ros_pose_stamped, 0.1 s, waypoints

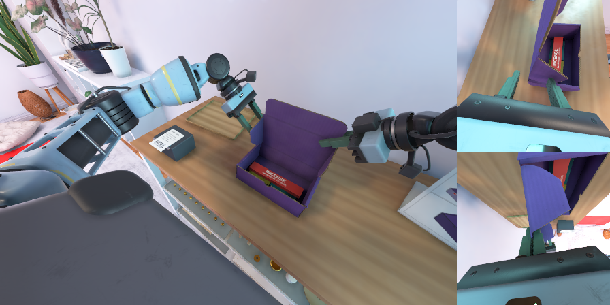R 584 4 206, 23 70 -68, -97 8 -24, 3. L 604 214 167, 13 -67 -73, -97 8 -24, 55. Base. Head 34 46. Camera 193 46 473, 58 39 -72, 56 -83 0
right_pose: {position: {x: 0.5841, y: 0.0045, z: 0.2064}, orientation: {x: -0.655, y: 0.640, z: 0.178, w: 0.360}}
right_gripper: {position: 0.0025}
left_pose: {position: {x: 0.6041, y: 0.2135, z: 0.1667}, orientation: {x: 0.598, y: -0.713, z: 0.320, w: 0.179}}
left_gripper: {position: 0.0553}
base: {forward: 0.0000, left: 0.0000, turn_left: 0.000}
head: {pan: 0.600, tilt: 0.801}

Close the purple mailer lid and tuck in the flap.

right_pose: {position: {x: 0.5848, y: 0.0052, z: 0.2025}, orientation: {x: -0.653, y: 0.640, z: 0.178, w: 0.363}}
right_gripper: {position: 0.0000}
left_pose: {position: {x: 0.6011, y: 0.1918, z: 0.1659}, orientation: {x: 0.575, y: -0.700, z: 0.359, w: 0.226}}
left_gripper: {position: 0.0534}
base: {forward: 0.0000, left: 0.0001, turn_left: 0.000}
head: {pan: 0.598, tilt: 0.800}
